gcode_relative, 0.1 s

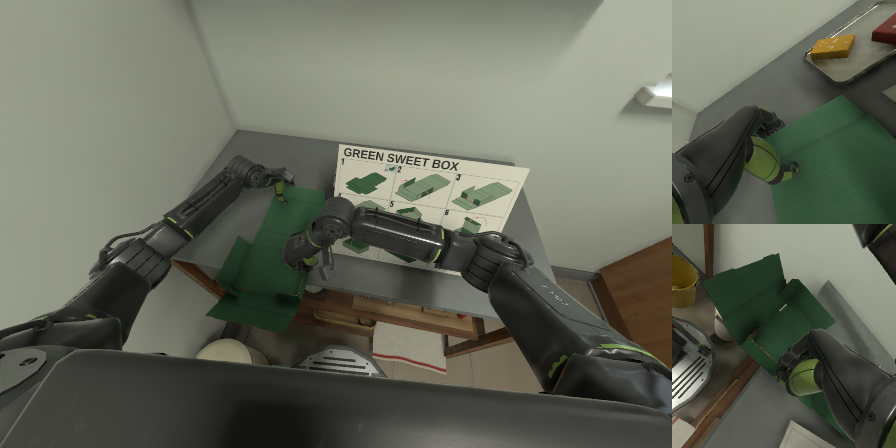R 345 107 860, 1 -12 -99, -7 99 -12, 0, tips 16 40 123, 21 52 125, 4 50 124, -13 46 121, -28 49 109. L 611 214 845, 0 -14 -99, -99 10 -2, 46, tips 15 -16 124, 21 -77 125, 4 -77 125, -12 -78 122, -27 -80 109. Base. Head 5 55. Camera 96 8 1434, 57 5 -82, 9 -100 0

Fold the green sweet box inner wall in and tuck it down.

T1 G91 G1 X0.3 Y0.2 Z-2.3 A0.3 B0.7 C0.2 S0.0
T2 G91 G1 X-0.3 Y-0.1 Z-0.3 A0.1 B0.2 C0.1 S44.2
